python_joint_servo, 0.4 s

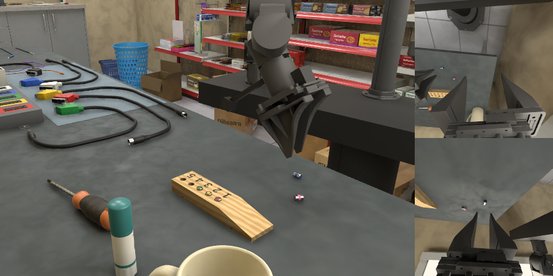R joints 39 27 104 23 64 -43, 373 12 52, 3 59 -81, -100 4 -1, 26. L joints 12 3 102 71 89 15, 315 232 172, 7 -4 -100, -5 100 -4, 75. Camera 900 324 317, -66 -65 -38, -70 72 0
right.servo_j([0.674, 0.467, 1.813, 0.410, 1.112, -0.752])
right.gripper.move(0.026)
left.servo_j([0.205, 0.057, 1.775, 1.234, 1.548, 0.258])
left.gripper.move(0.075)

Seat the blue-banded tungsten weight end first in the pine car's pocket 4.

right.servo_j([0.670, 0.466, 1.833, 0.371, 1.091, -0.748])
